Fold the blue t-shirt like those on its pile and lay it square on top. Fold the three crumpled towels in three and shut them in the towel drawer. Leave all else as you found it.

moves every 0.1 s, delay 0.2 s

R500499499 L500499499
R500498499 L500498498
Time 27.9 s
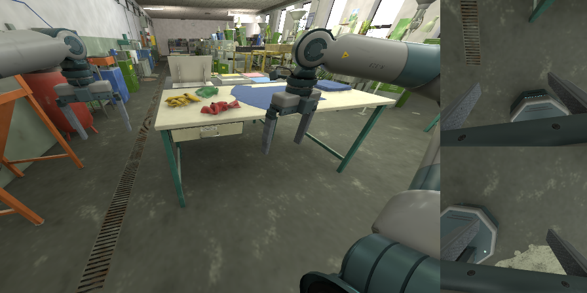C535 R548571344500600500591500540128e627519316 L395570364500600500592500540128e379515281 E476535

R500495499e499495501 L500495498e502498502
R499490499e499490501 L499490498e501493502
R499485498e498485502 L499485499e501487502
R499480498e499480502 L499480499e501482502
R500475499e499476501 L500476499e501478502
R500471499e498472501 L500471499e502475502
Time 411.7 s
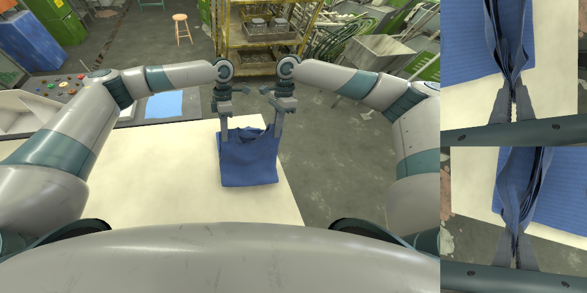C558 R558631341504592461489540591008e622565315 L502631336505592461511461409008e418569337 E500558

R496519518497500499500 L496519517497500499500
R496517517 L496518516
R497515515498500499500 L497516513498500500500
R498513512 L498513510498500500500
R498510508499500500500 L498509507e507502500
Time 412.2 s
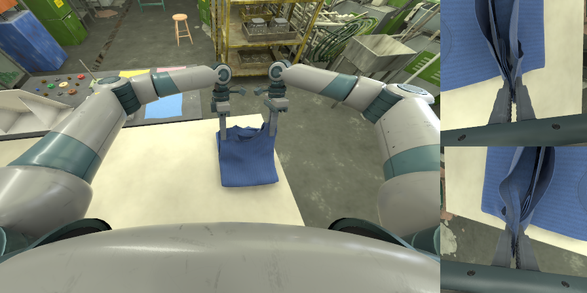C558 R557639349505590456489544589008e614569320 L501639344505590457511456411008e421573336 E500558

L498505504
R499501501
R499499500
hold
hold
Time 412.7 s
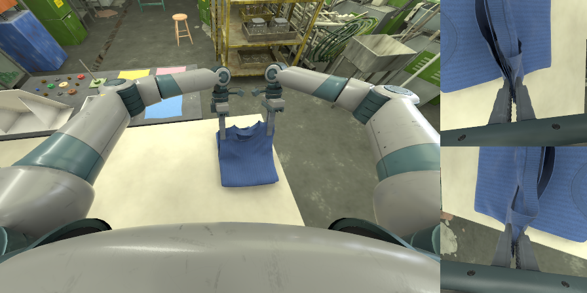C558 R556644353505589455489545588008e611571321 L501644347505589455511455412008e423575336 E500558

hold
hold
L499499499
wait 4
R499500502499500500500 L499500502
R498502505 L499502505499500499500
R497505509498500499500 L498505509
R497507512 L497507511498500499500
R497508514498500499500 L497508513498500500500
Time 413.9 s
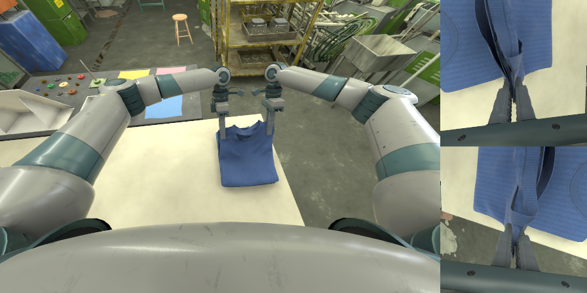C558 R556644354505589455489546588008e610572322 L501644348505589455511455411008e424575336 E500558

R497510515 L497510514498500500500
R497511516498500500500 L497511515498500500500
R497512516 L497513515
R497513515 L497514514
R497515514 L497515513499500500500
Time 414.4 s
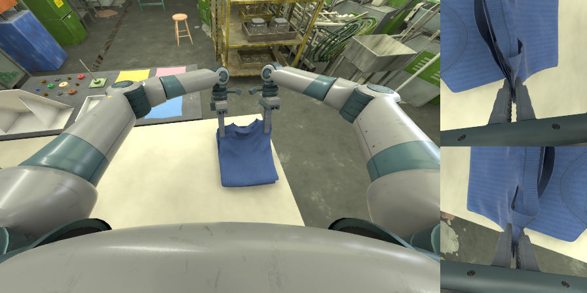C558 R555648360506588452490548587008e602574325 L500648354506588452510452413008e428577336 E500558

R498516513500500499500 L497516513
R497516513499500499500 L498516512
R498516513 L497517512
R497517512 L497517511500500500500
R498517512 L497518510
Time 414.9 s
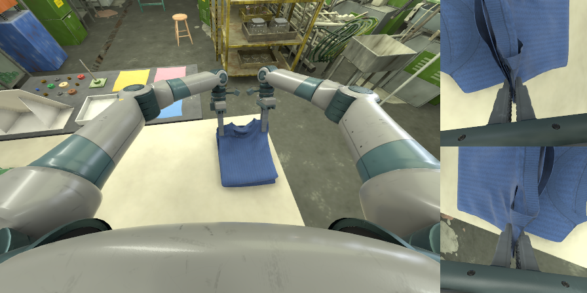C558 R555655367506587451490550586008e593577328 L499655361506587451510450414008e435580335 E500558

R498517511 L498517509
R498516509 L499516508
R498515507 L498514507
R498512506 L498512505
R498509504 L498509503
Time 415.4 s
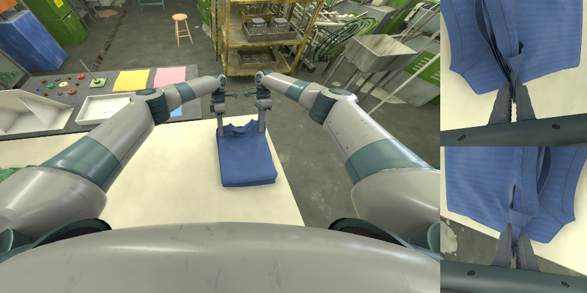C558 R554663372506586450490551586008e583580331 L499663366506586450510450414008e443583334 E500558

R499505502 L499505501
hold
L499500498
hold
hold
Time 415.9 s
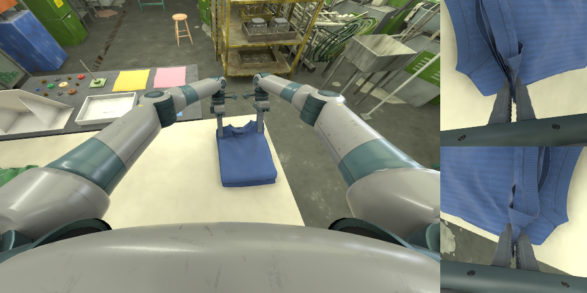C558 R553667375506586450490550586008e578582331 L499667368506587450510450414008e448584333 E500558

hold
hold
L499498498
R499498497
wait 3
R500498498
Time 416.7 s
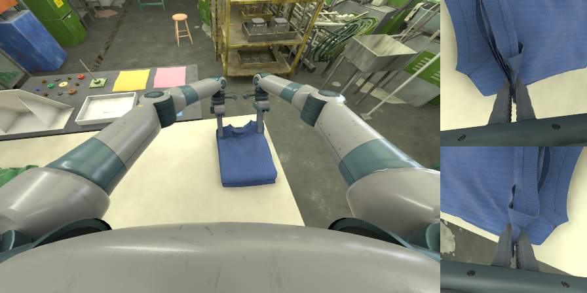C558 R553667375506587450490550586008e578582331 L499667368506587451510450414008e448584333 E500558

hold
hold
R499498498
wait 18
R499501498501500500500 L499501498
R499504499502500500510 L499504498502500500510
R499504500504500501500e502499501 L499504499504500500500
R499502501505500501526 L498502501506500500516
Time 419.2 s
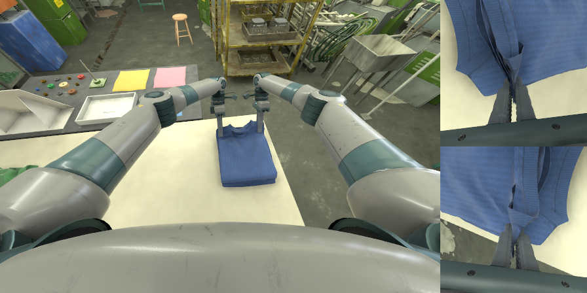C558 R553667375506587451490550586008e578582331 L499667368506587451510450414008e448584333 E500558

R499498504509500501500 L498498504510500501500e483495504
R499497507514500502514 L498496508514500502514e477490504
R498495512518500502500 L497496512517500502500e475488505
R498495516519500503508 L497496517519500502508
R496496521520500503500 L496496522520500502500
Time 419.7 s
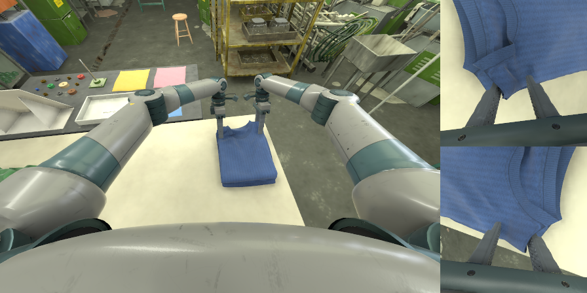C558 R553668377505592462489538592048e586581330 L498668370504593463511462408048e441583334 E500558

R496497524520500503500 L495497526520500502500
R495498527520500503500 L495498528519500502500
R495497529519500503500 L495498530518500502500
R495498530517500503500 L496498529517500502500
R495497529516500503503 L496497528516500502503
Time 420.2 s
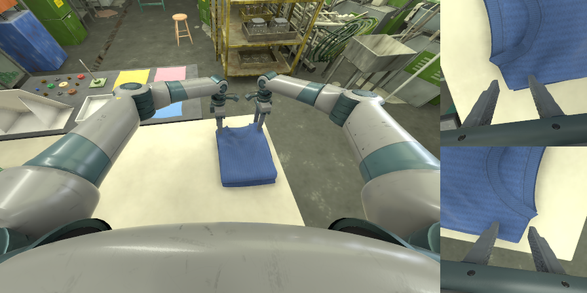C558 R552667387502599490488510599056e598578326 L497667380501599490512490401056e431578336 E500558

R496493524513500502500 L496493524514500501500
R497487519511500501500 L496487520512500501500
R497477513510500501500e508489500 L497477513510500501500e495483503
R498468506510500501500e515484497 L498468506509500501500
R500460496510500501500 L500460496510500501500
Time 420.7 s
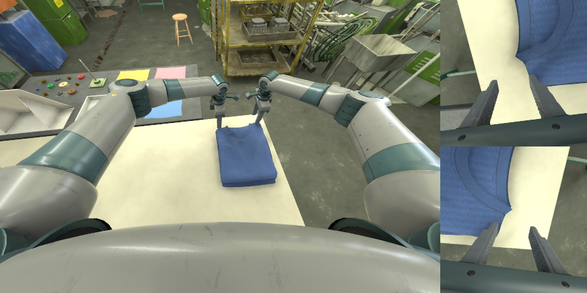C558 R551664398499599510488490599059e601578325 L496664391499599511512511401059e429575336 E500558

R501458488510500502500 L501459489510500501500
R501469488507500501500 L500470488507500501500
R500483492504500501500 L500484492
hold
L499499499500500500500
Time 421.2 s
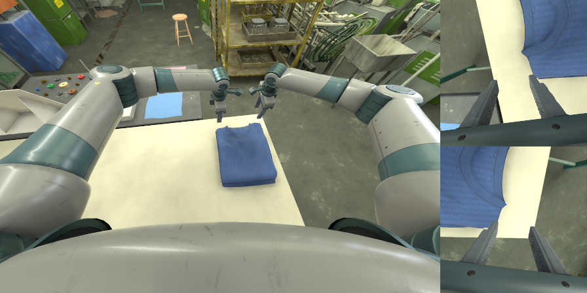C558 R551650397497597524488476596059e612571321 L496650390497597524511524404059e423566338 E500558

hold
hold
hold
B499501500
B498504500
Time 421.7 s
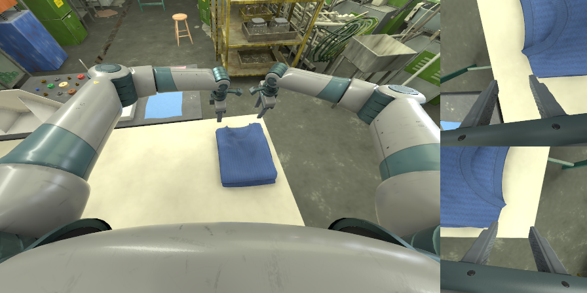C558 R551650396497597524488476596059e613571320 L496650390497597524511524404059e422565338 E500558

B496509501
B493514502
B491519502
B488524502
B486529502
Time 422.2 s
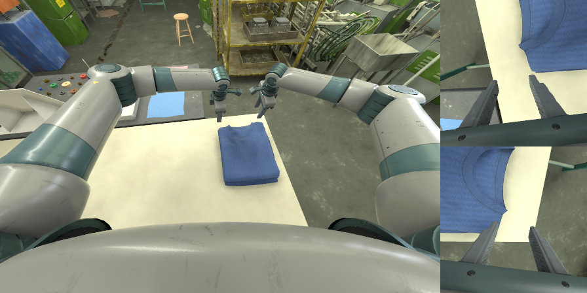C558 R550650396497597524488476596059e613570320 L495650389497597524511524404059e422565338 E500558

B484533503
B482537504
B480540504
B478544504
B477548505
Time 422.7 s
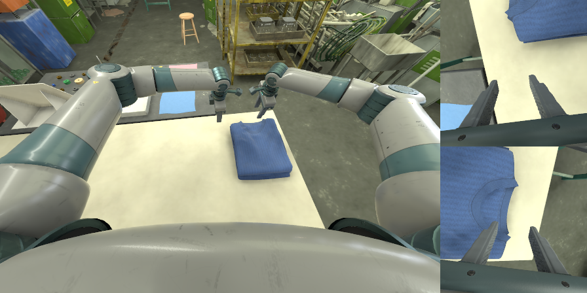C558 R551650396497597524488476596059e615570321 L495650389497597524511524404059e424565339 E500558

B475552505
B473555505
B471557505
B471559506
B470562506
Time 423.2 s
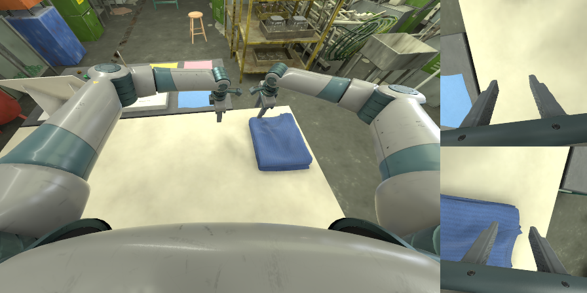C558 R551650396497597524488476596059e616570321 L496650389497597524511524404059e425565339 E500558

B469564506
B468565506
B467566507
B466567507
B466567506
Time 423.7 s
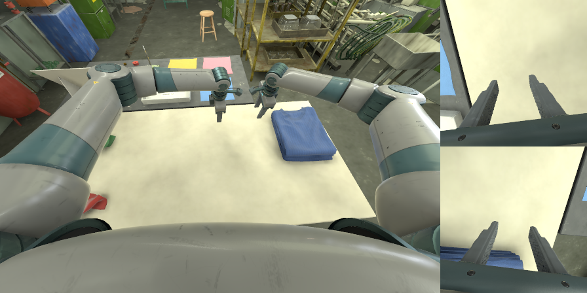C558 R551650396497597524488476596059e616571322 L496650390497597524511524404059e426565340 E500558

B467567506
B467567507
B467567507
B468566506
B469564506
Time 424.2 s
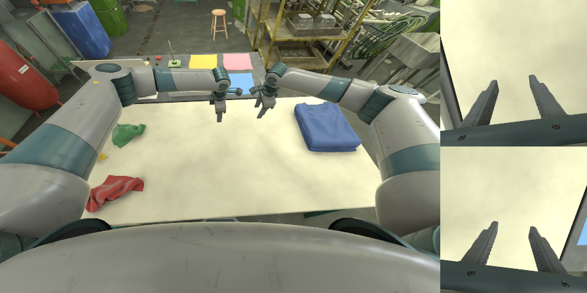C558 R551650396497597524488476596059e617571322 L496650390497597524511524404059e426565340 E500558

B469562506
B470560506
B472558505
B473556505
B474553505
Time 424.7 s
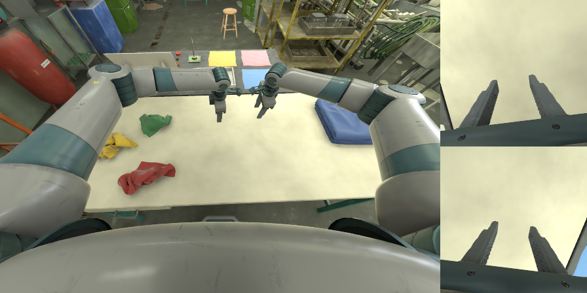C558 R551650396497597524488476596059e616571322 L496650390497597524511524404059e426565340 E500558

B476549505
B478546504
B479542504
B481538504
R500499499 B483534504
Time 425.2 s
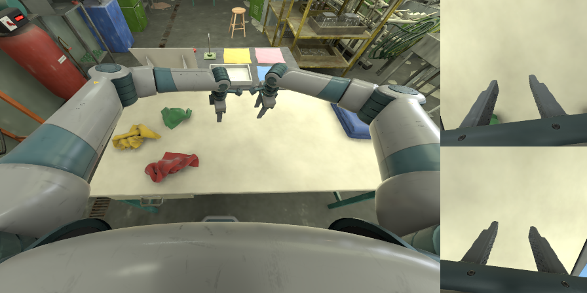C558 R551650396497597524488476596059e616571322 L496650390497597524511524404059e425565339 E500558

B486530503
B488525502
B490520502
B492515501
B495511501
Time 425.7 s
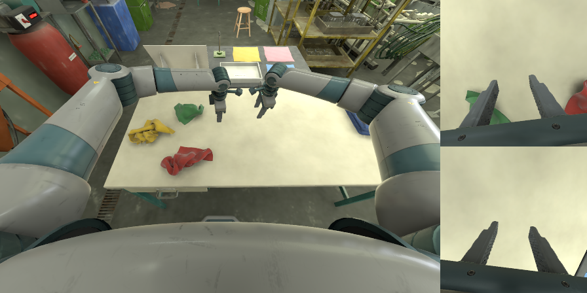C558 R551650397497597524488476596059e614571321 L496650390497597524511524404059e424565339 E500558

L501499499 B497506500
hold
hold
hold
hold
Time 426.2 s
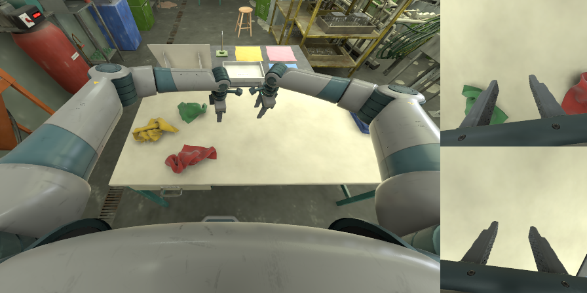C558 R551650397497597524488476596059e613571321 L496650390497597524511524404059e423565338 E500558

hold
hold
R493499493500504500500 L494499497500501500500
R487499487499508501497 L489499495499502500497
R477500479498514502500 L481500492498503500500
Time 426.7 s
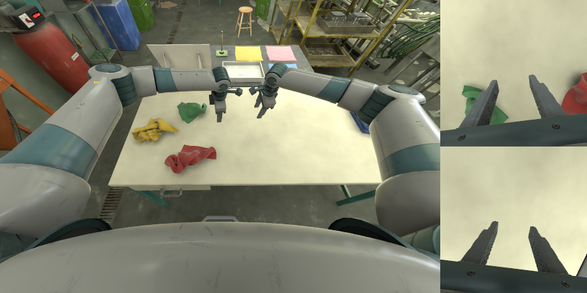C558 R551650396497597524489476596059e613571321 L496650390497597524511524404059e422565338 E500558

R472499474497518502500 L475500489497503500500
R468500471496520503500 L472500488497504500500
R467500470496521503500 L472501487497504500500
R468501470496521503500 L473501487497504500500
R469501470497521503496 L474502487496504500497
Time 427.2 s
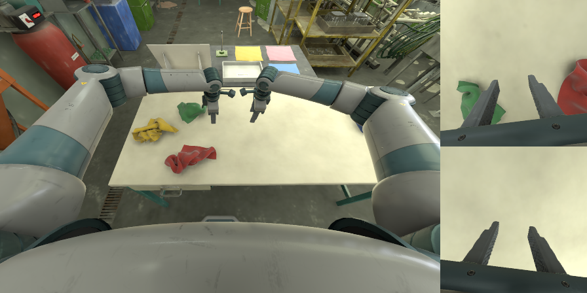C558 R541650387499598521511479597056e610573322 L487650386498598521507521403056e415565337 E500558

R469502470497521503500 L475502487496504500500
R470502471496522503500 L476502487496504500500
R470502472496522502500e479509507 L476503487497504500500
R471502472496521503500 L477503487497504500500
R472502473496521503500 L477504487497504500500
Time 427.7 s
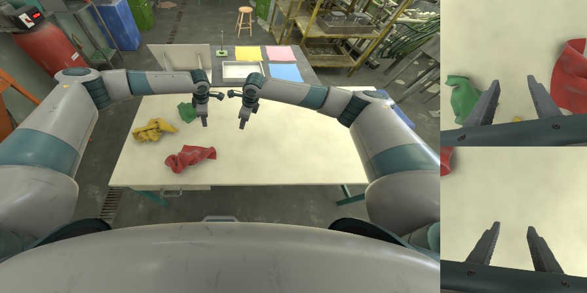C558 R528651375500599516542485590052e603577324 L477651382499599516501516401053e404565334 E500558

R473503473496521503496 L477503486497504500496e481497493
R473503473496521503500 L478504486496504500500e483499493
R474504473496521503500 L478504487496504500500e484500493
R474504474497521503500 L480504486496504500500e485501493
R475505475497521503500 L480505486497504500500
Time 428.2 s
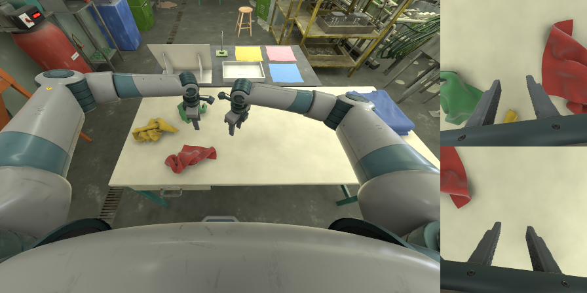C558 R516653365501599511568492573048e596582326 L467653376500599512495512401049e395565330 E500558

R475507476496521503500 L481506486496503500500
R476509476496522503497 L481508485495502501496
R477511476496522503500 L482511485494501501500
R477513477496521503500 L482513485494501501500
R479514478497521503500 L483515485494501500500
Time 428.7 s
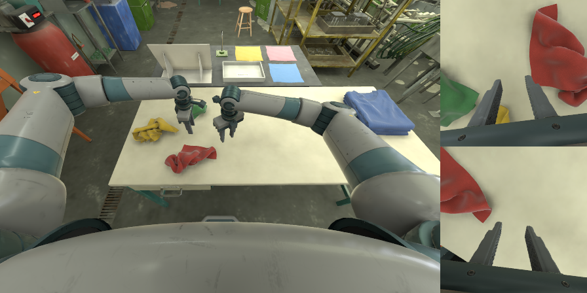C558 R506656355499600505588498548045e588589326 L459656371500600506490506401045e388565327 E500558

R479516478497521503500 L484516484494501500500
R480517478497521503500e486520493 L485518483494502500500
R480517479497521503497 L486518484495502501497
R484514483497517503500 L489516486496501501500
R488511487497513503500 L492512489497500500500
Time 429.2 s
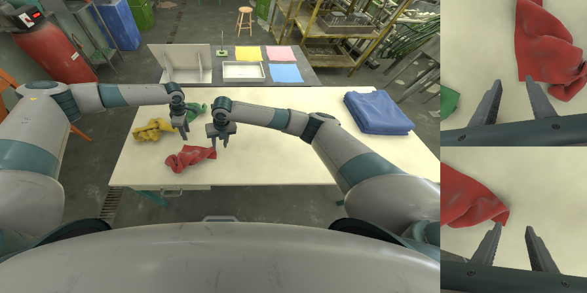C558 R496662346496600502598504518045e582598324 L452663365500600497488497401045e384568324 E500558

R493506492499508502500 L495506493498500500500
R497502496
hold
R501499499500500500500
L501499499
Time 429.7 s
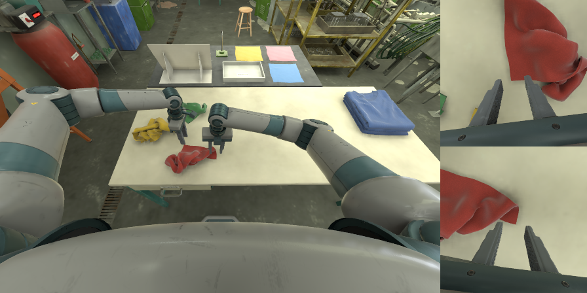C558 R492666342493600500600507503042e579604321 L449667362500600493488493401042e382571322 E500558

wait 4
L501499499
R502500500 L502499500
hold
L502499500
hold
hold
hold
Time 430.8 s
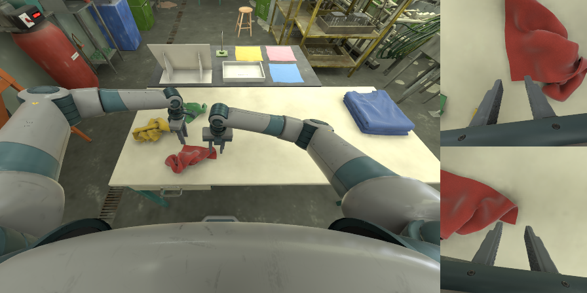C558 R492666342493600500600507503042e579604321 L449667362499600493488493401042e382571323 E500558

R500505499 L500505499
R499512498 L500511499
R499521498500500499500 L500520500501500500500
R499527498 L500525500
R499531499500500499500 L500529500
R500532499500500499500 L500528500501500500500
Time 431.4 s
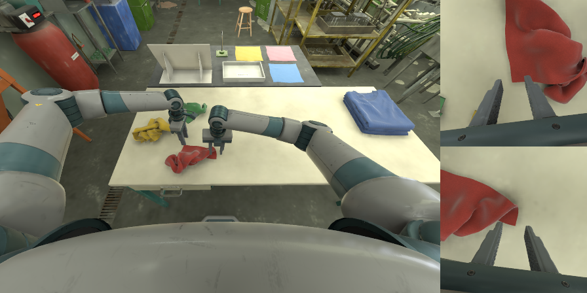C558 R492670342494600500600506503042e578605321 L449671362499600493488493401042e383573322 E500558

R500526499 L501524499e509513501
R501520499 L501518499e506509500
R499511499 L500510497e505506501
R497505499501500501495 L500504496501500500495e502504500
R496503498 L500501495500500500500e501502500
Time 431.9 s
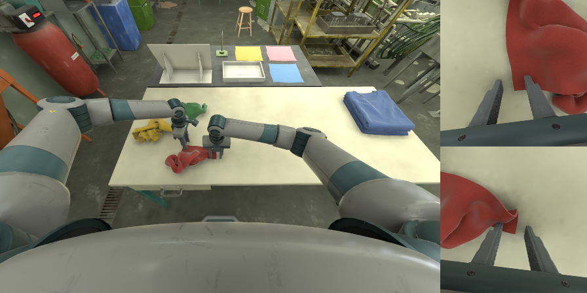C558 R492682342495600499600505503042e576610317 L449682362500600494488494401042e386579322 E500558

R495501499500500500493 L500501494500500500493
R495501499 L499501493
R495501499500500500493 L499501493500500500493
R495501499 L499500493499500500500
R496501498500500501493 L500501493499500500493
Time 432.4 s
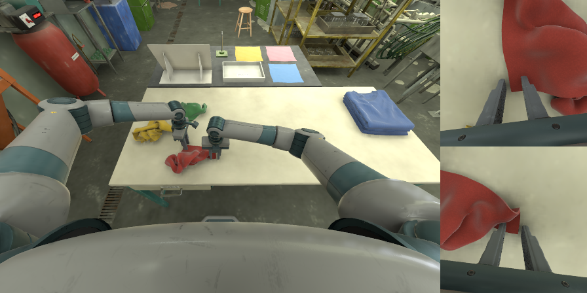C558 R490683342494600500600506503030e575611318 L449683361500600494488494401029e385580322 E500558

R495501498 L500500493
R496501498 L500501493
R497501499
hold
R499501499
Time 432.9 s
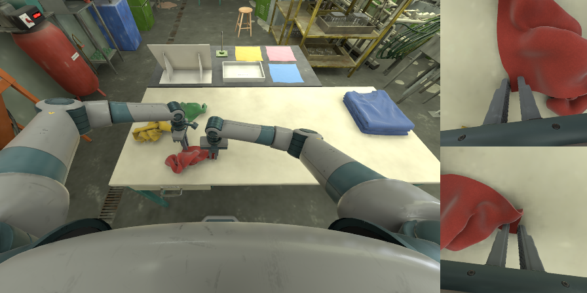C558 R488683342493600500600507503017e574611318 L449683359500600494488494401017e384579321 E500558

R500501499500500500491 L500501498499500500492
L500501498499500500492
L500501498500500500495
R500502498499500500497
R500502498499500500495 L500502498500500501495
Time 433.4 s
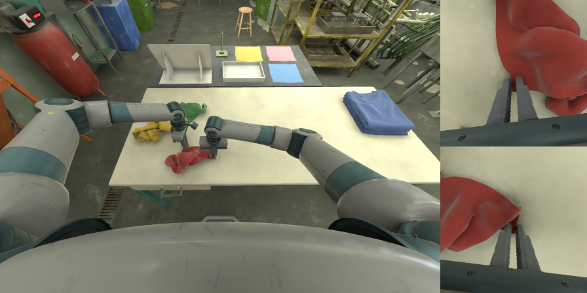C558 R487683342493600500600507503010e573611318 L448683359500600493488493401010e384580321 E500558

L500502498500500501495
hold
hold
hold
hold
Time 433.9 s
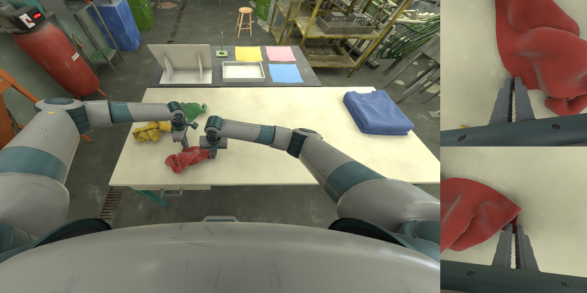C558 R487682343493600500600507503007e573611318 L448682359499600494488494401006e384579322 E500558

R501499498500497498500 L499499498
R502494498500493497500 L499494497501500499500
R503487498500488495500 L499487498502499499500
R504481499500485494500e492481514 L499481498503498499500
R504476499500483495500e494478515 L500476499
R505473501501482497500e498477515 L500474498502498500500
R506474502500481499500 L500474498502499500500
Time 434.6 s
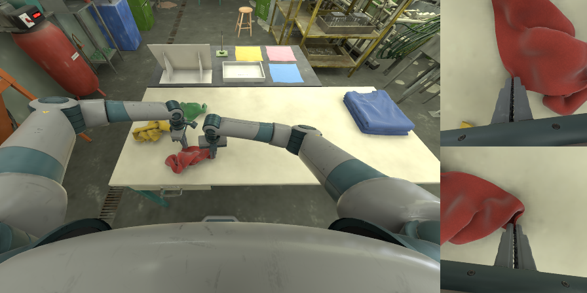C558 R488679342497600500599503514003e572608320 L448679358500600495489495401003e382577320 E500558

R508474503500481499500 L499474498
R509475505500481500500 L498475498501499500500
R509475506500481500500 L498475498501498500500
R510476508500481500500 L497475498e495486500
R511477508500481500500 L497475497501499500500e494486499
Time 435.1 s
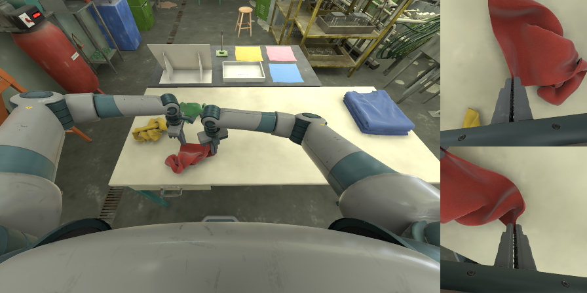C558 R490668343500600500591500540003e573599325 L448668358500600498490498400003e378572319 E500558

R511480507500484500500 L497479498501499500500e496487500
R509485505500488500500 L499484497501499500500
R506491503500493500500
L500495499
hold
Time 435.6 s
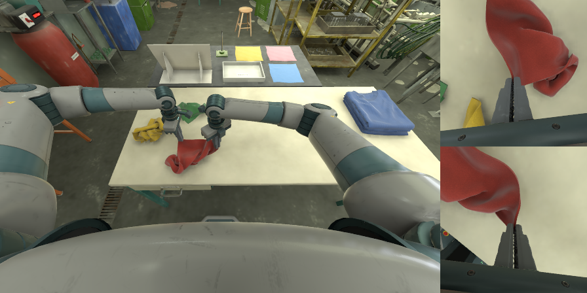C558 R494659347500600500579500562003e577592328 L446660357501600500492500400003e375566319 E500558

hold
R501499499
hold
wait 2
R502493500500497500500 L501493499501500500500
R504487501501494499500 L502487498
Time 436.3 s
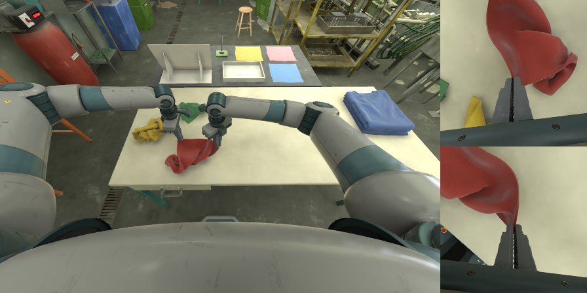C558 R495659347500600500577500564003e578591329 L446658357501600500493500400003e374566318 E500558

R507478503502490499500 L503478499502499500500
R510472504503487499500 L504472499503499501500
R512466506503484499500 L506466499503498501500
R513462508503482499500 L508462500504499500500
R514460508503481499500 L509459500504499500500
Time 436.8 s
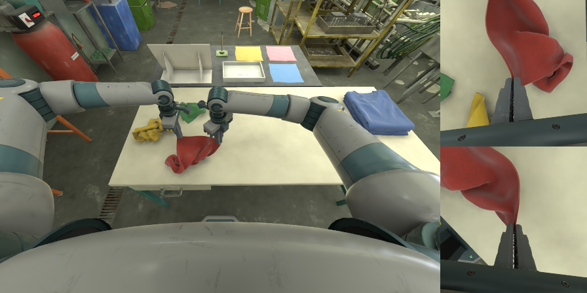C558 R497651348501600502569498573003e579587330 L447651357500600503493503400003e374563318 E500558

R515458509504481499500 L509458501504499500500
R516457509504481499500 L510457501503498500500e504477505
R517457509504482499500 L511457501503498500500
R518457510504483499500 L512456502504499500500
R518456510505484498500e515467502 L513456503505499500500
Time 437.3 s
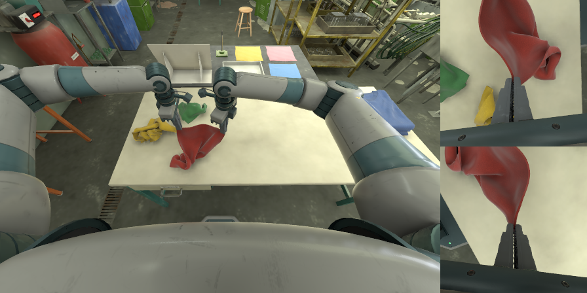C558 R503634352501600508546492588003e585575332 L450634358500600508496508400003e373555319 E500558

R519454511505486498500e515466501 L514455504506499500500
R519454512506488498500e514467500 L515453506506499500500
R520453513506489498500e517468498 L516453507506499500500
R521453513506489498500 L518452508506499500500
R522452514507489497500 L520452510507499500500
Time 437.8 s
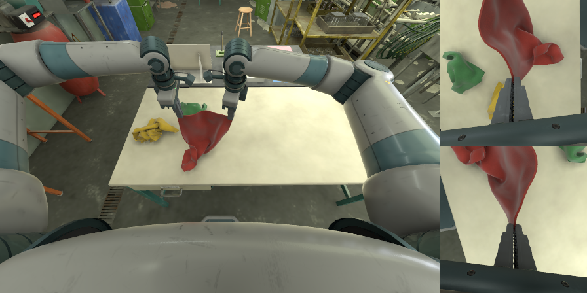C558 R510616358501599516526485595003e592561333 L456616360500599516497516401003e375544321 E500558

R523452514507490497500 L520452511507499500500
R523451515507490497500 L521452512507499500500
R523451515506490498500 L521452512507499500500e519472507
R523452515507490498500 L521452512507499500500
R524453516507491498500 L521453513507499500500
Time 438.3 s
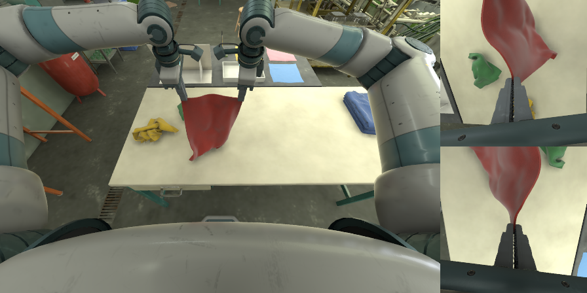C558 R519596364501597525510475596003e599548331 L463596365500597525499525403003e381534324 E500558

R524454516508494498500 L521453514508499500500
R524455517509497499500 L521454515509499500500
R523455517510499499500 L522454516510500500500
R524454518510500500500 L522455517510500500500
R524455519510500500500 L522455519510500500500e523476503
